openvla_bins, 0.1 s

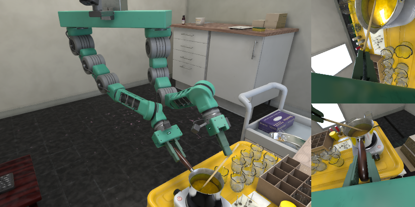R 99 218 802, 47 76 -46, -85 23 -48, 19. L 254 183 723, 34 91 -24, 3 24 97, 4. Base. Camera 677, -1 -91 -42

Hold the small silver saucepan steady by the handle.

128 128 128 128 128 128 0 125 134 129 128 128 128 0 128 128 128
